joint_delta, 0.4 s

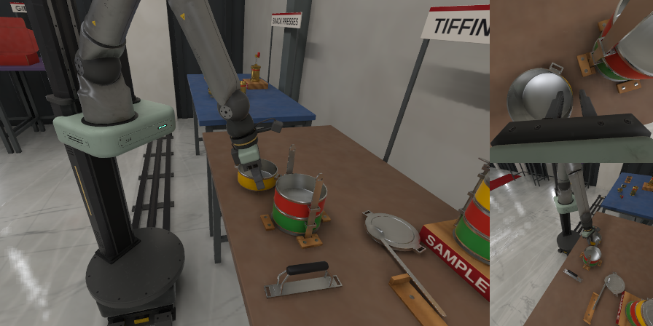R joints 8 41 15 118 -1 5 -30, 547 74 40, 29 18 -94, 54 -84 0, 30. Torso joints 531. Base. Camera 804 -472 428, -43 76 -48, 86 51 4

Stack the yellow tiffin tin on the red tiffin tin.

R503501503499497501496470 B500500500
